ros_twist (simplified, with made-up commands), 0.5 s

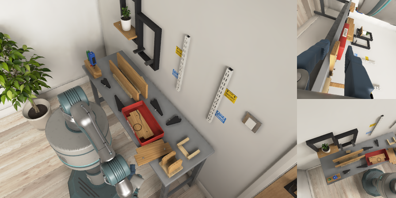R 82 -331 45, 77 64 0, 1 0 100, 47. Base. Camera -306 -725 1373, 51 38 -77, 61 -79 2

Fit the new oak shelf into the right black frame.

twist: {linear: {x: 0.037, y: -0.007, z: -0.022}, angular: {x: 0.01, y: 0.00, z: -0.02}}
gripper: {position: 0.042}
cmd_vel: {linear: {x: 0.000, y: 0.000}, angular: {z: 0.000}}
